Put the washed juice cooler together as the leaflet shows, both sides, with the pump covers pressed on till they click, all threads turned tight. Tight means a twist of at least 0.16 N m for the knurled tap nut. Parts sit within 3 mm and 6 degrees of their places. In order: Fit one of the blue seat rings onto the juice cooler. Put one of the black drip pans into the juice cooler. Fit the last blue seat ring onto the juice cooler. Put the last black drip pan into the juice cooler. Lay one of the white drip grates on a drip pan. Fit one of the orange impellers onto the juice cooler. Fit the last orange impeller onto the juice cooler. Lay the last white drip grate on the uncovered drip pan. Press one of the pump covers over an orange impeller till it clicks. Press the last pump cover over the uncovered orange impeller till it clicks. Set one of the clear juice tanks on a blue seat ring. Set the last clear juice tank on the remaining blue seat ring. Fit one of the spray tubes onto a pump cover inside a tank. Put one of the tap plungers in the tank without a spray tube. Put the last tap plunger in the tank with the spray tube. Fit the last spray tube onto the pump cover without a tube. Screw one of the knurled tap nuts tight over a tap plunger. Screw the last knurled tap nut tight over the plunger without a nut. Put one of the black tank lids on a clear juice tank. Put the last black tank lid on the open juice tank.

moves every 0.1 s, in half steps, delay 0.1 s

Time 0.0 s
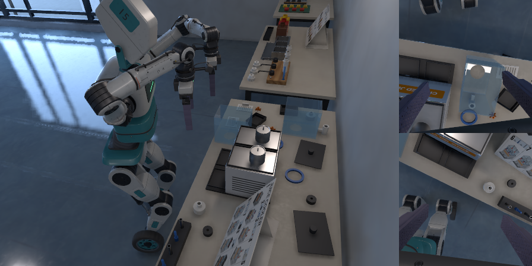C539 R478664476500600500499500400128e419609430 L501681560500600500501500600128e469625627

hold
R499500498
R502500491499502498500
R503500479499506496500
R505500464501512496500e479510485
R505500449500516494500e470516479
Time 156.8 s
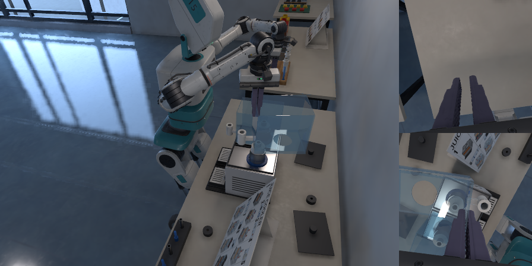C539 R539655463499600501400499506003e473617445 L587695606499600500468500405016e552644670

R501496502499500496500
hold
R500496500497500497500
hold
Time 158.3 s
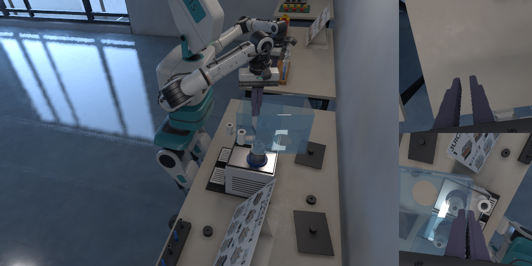C539 R539654463499600500400499506003e473617445 L587694605499600500468500405016e552644670

R501452502e498458501 L498454501e501458498
R500450500e499458502 L498454501e501458498
R500454500e498460501 L500458500e502460499
R500462500e497462497 L500466500e500462500
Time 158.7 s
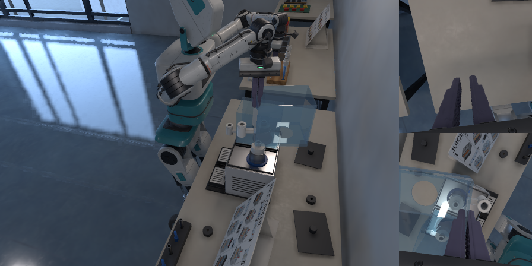C539 R539644463500600500400500506003e473608446 L587684605499600500468500405016e552636670

R500474500e497468495 L500478500e501468502
hold
hold
hold
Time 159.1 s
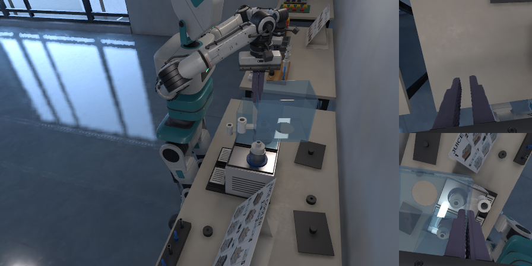C539 R539640463500600500400500506003e473602445 L587680605500600500468500405016e552629670

hold
hold
B497500497
B489500486
B477501468
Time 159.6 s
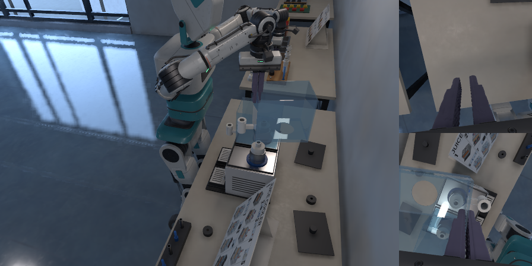C539 R538640463499600500400499507003e472602445 L587680605499600500468500405016e552630670

R492494500 B466501452
R489494499500502494500 L494496500 B459502443
B458502442
B463502448
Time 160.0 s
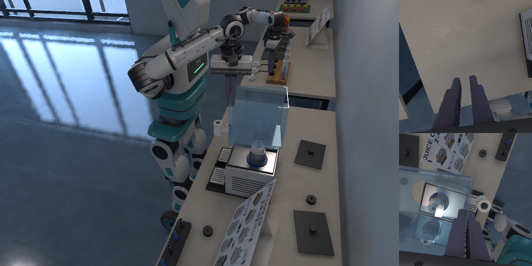C539 R511640459500600500402500520003e442603450 L578680593499600500456500410016e552630662

R505496503 B472501460
B484501476
R508498500
L504502501
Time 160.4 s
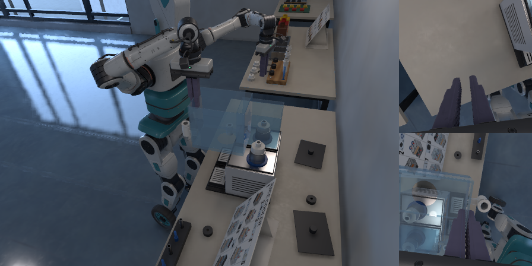C539 R484640459501600500406501533003e415603458 L567680584500600500445500417016e551630655

hold
hold
hold
hold
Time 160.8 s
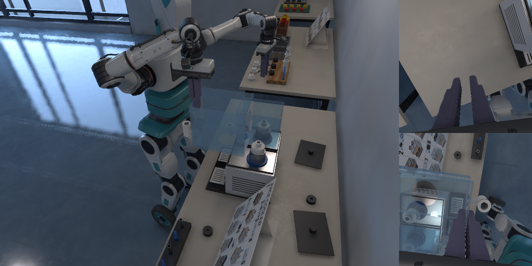C539 R486640459500600500405500533003e416603458 L568680584499600500445500417016e552630655

hold
R513500511
R528506521
R549510537
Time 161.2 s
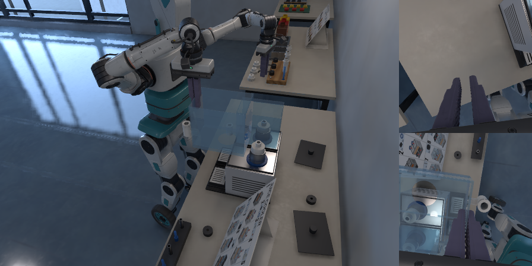C539 R486640460500600500406500533003e417602459 L568680584500600500445500417016e551630655

R566514547
R574518553
R577520556499498496500e569484525
R577524556e569488527
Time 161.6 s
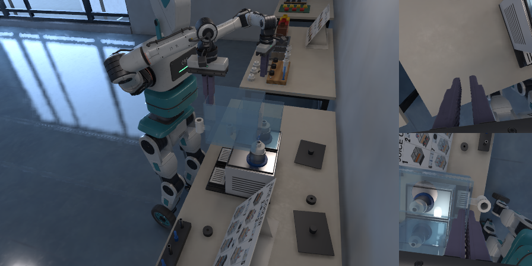C539 R499644469500600500405500533003e429600461 L568680584500600500445500417016e551630655

R576530552e569496525
R566540547499500496500e560502521
R552548538e550506516
R528546519e528510503
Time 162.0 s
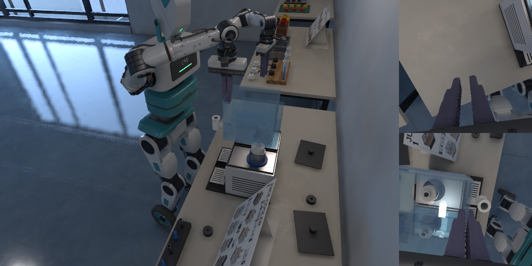C539 R516652481500600500405500532003e444599467 L568680584500600500445500417016e551630655

R510536506e506512492
R500518500e500506494
hold
hold
